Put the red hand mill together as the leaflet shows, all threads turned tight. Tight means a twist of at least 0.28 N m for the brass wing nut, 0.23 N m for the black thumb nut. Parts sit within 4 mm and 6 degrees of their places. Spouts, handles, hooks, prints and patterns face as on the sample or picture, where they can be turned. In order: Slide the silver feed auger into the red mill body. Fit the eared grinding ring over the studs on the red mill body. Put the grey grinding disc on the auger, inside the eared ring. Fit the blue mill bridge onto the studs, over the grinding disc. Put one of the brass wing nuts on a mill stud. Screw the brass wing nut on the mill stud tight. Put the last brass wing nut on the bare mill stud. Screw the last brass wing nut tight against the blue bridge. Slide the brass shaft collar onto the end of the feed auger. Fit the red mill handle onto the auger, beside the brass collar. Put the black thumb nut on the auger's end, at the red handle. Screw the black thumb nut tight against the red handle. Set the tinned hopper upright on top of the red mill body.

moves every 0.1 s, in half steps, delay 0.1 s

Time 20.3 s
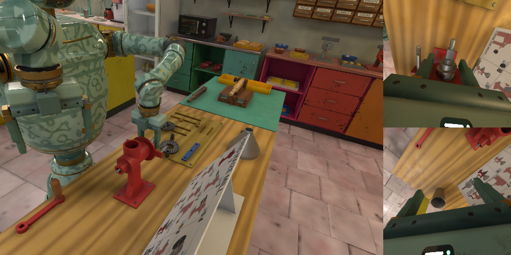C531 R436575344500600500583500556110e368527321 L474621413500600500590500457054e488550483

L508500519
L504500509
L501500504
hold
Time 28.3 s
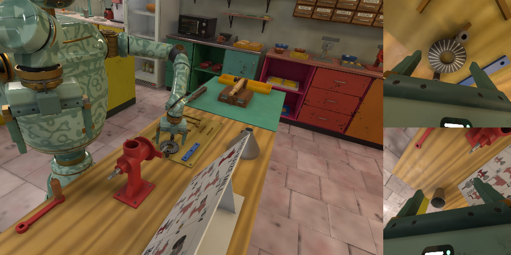C531 R436575344500600500583500556110e368527321 L490651458492599508598507517107e489564518

L498516501
L500508500
L500504500
hold
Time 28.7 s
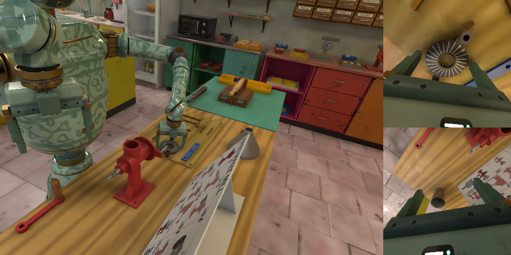C531 R436575344500600500583500556110e368527321 L490655458492599508598506517107e489566517

hold
L498498501500500500460
L498498501500500500460
L500500500500500500460
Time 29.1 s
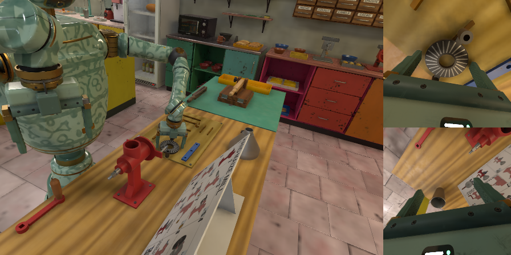C531 R436575344500600500583500556110e368527321 L490655458492599508598506517086e489566517

L500500500500500500490
L498500501500500500490
L498500501500500500490
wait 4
L500492500
L500484500498498501500
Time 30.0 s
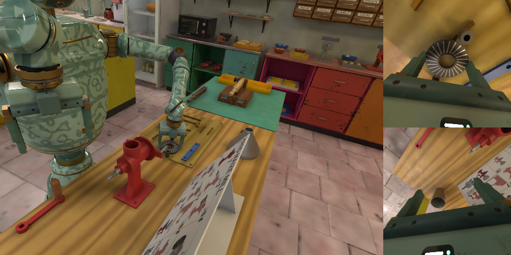C531 R436575344500600500583500556110e368527321 L490655458492599508598506517087e489566517

L498466497492492503500
L497452495487488506500
L495450489482484509500
L495460484479480511500
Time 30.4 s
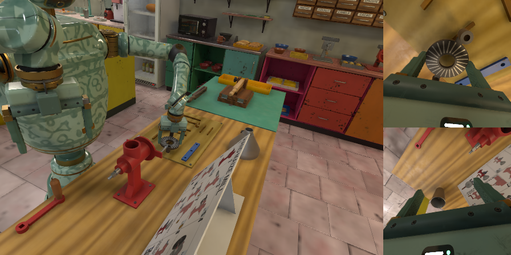C531 R436575344500600500583500556110e368527321 L489647457487599498596513525087e488563523

L494470480478476514500
L493480478478476517500
L492484477478478517500
L492482477478478517500
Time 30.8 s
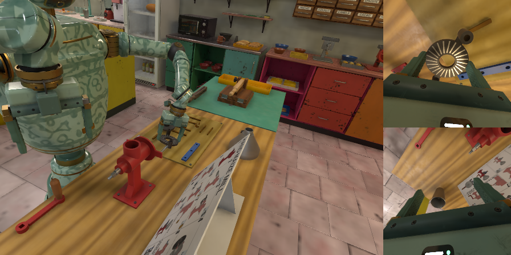C531 R436575344500600500583500556110e368527321 L488642452478595478588529538087e486564530

L492482477478478517500
L493482478479478519500
L493480478480478520500
L493480478480480520500
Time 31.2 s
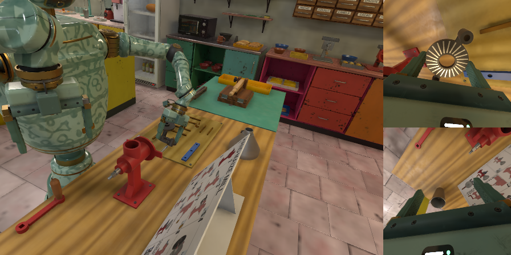C531 R436575344500600500583500556110e368527321 L487639447471588461577545545087e484566533

L493480478480482520500
L493480478479480523500
L491480479480480525500
L492480481480482525500
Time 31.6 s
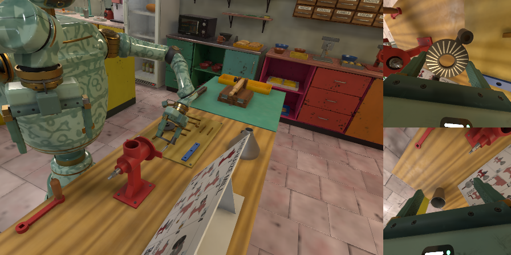C531 R436575344500600500583500556110e368527321 L485635442464573442558566547087e481570537

L494478480481484526500
L494478480481484526500
L494480480481486526500
L494480480481486526500
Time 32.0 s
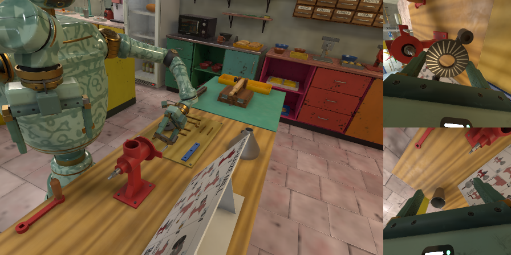C531 R436575344500600500583500556110e368527321 L484631437459556428538582542087e479575539

L494478480482486528500
L494478480482488528500e485538503
L495478482482488528500e481546500
L495478482481490529500e479544501
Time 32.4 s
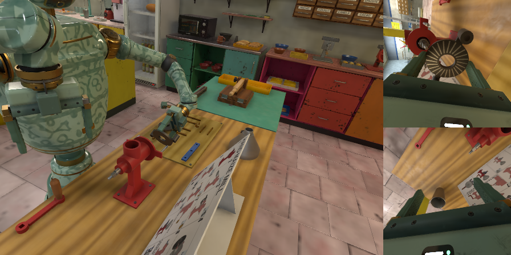C531 R436575344500600500583500556110e368527321 L483626433457536417515593533087e476583539

L492476481482492531500e480548494
L492478481482492531500e473558491
L493480478482492528500e470564486
L490482473485494524500e471562481
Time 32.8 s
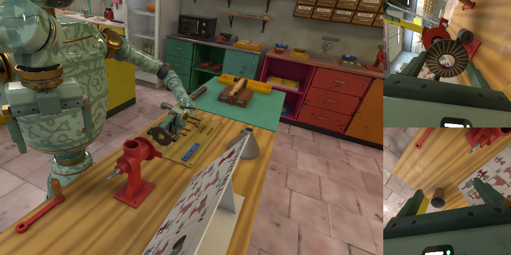C531 R436575344500600500583500556110e368527321 L482622428456515411492598520087e471595537

L485486467488496522500e476554475
L483492463490496518500e479544471
L486494471492498513500e484532475
L491496482e489522483
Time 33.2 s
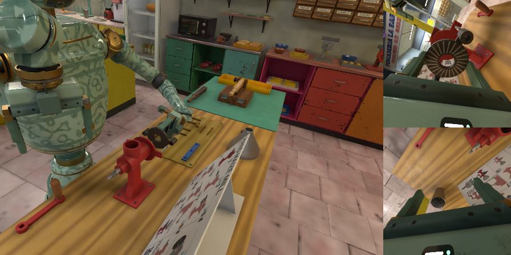C531 R436575344500600500583500556110e368527321 L479620421457502410478597513087e466605532

L495498492497500502500e495512492
hold
hold
hold
hold
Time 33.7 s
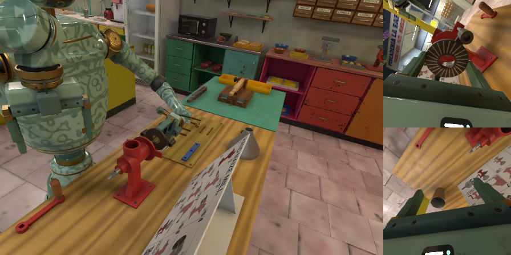C531 R436575344500600500583500556110e368527321 L478620420457501410477597511087e466606531

hold
L496498498
L491498494501498502500
L490498492e492510498
L493498493
L493498490
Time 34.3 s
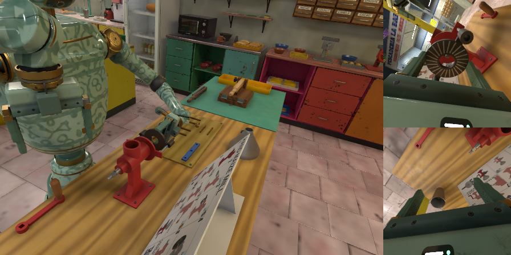C531 R436575344500600500583500556110e368527321 L477620418458501409476596512087e465608530

L493498490
L493498490e492512491
L499498503e500500500
hold
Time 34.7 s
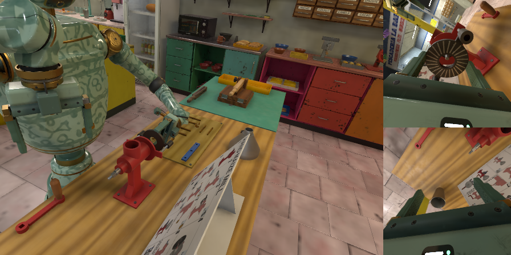C531 R436575344500600500583500556110e368527321 L476620416458501409476596512087e464608529

hold
hold
hold
hold
L497498499
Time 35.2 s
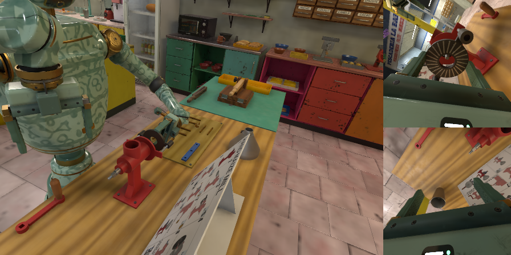C531 R436575344500600500583500556110e368527321 L476620417458501409476596512087e464608529

L496498498e493508497
Le491512497
L499496498498500501500
Le492508495
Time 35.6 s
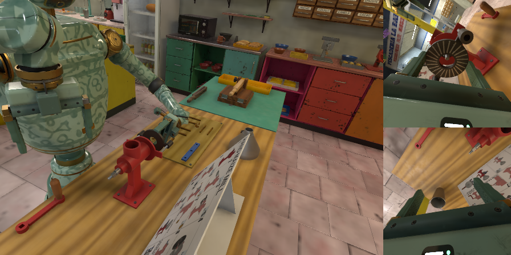C531 R436575344500600500583500556110e368527321 L476620417458501409476596512087e463610529

hold
L500498500e492510495
Le490512495
L502500499
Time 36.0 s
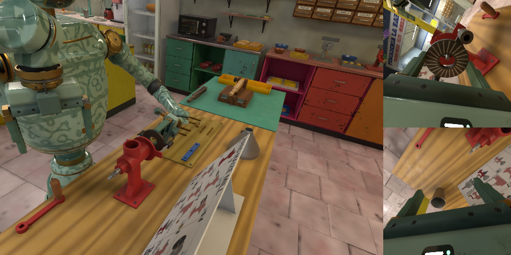C531 R436575344500600500583500556110e368527321 L476620417458500409476596512087e461612528

Le492508495
L500500500
L500502500e489510498
Le488510496
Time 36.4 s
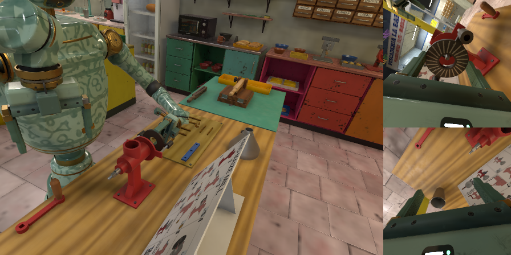C531 R436575344500600500583500556110e368527321 L476620417458500409477597511087e460613527

L498500501
Le492508498
hold
L498498501
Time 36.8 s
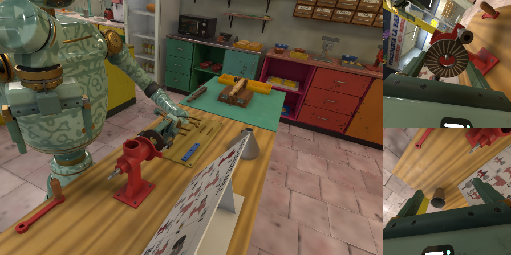C531 R436575344500600500583500556110e368527321 L476620417458500409476597511087e458615526

hold
L500498500
hold
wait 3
L498498497
